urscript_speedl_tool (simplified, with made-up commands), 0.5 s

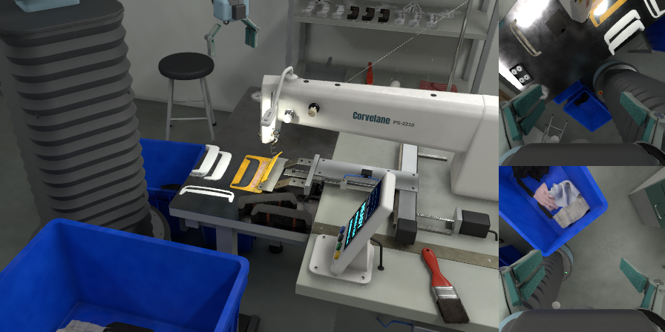R -568 584 785, 0 100 0, -81 0 -58, 120. L -46 518 1328, 0 100 0, -81 0 -58, 120. Camera 1467, 0 56 83, 100 0 0

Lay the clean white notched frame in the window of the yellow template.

right: speedl(in_tool([0.000, 0.000, 0.105, 0.00, 0.00, 0.00]), a=5)
right: rq_move(0)
left: speedl(in_tool([0.000, 0.000, 0.104, 0.00, 0.00, 0.00]), a=5)
left: rq_move(0)
